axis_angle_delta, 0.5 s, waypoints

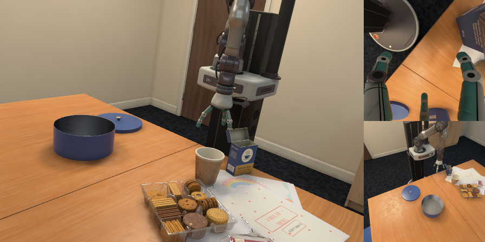R 284 135 109, 2 1 -100, 98 21 2, 119, tips 0 -69 123, 59 34 123, -59 34 123. Camera 1258 684 489, -77 -56 -32, -62 77 15

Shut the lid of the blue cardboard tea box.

position: 1.3 4.2 4.4; rotation: 0.89 -0.46 0.04 0.5; thumb: 0.0 0.0 0.0; index: 0.0 0.0 0.0
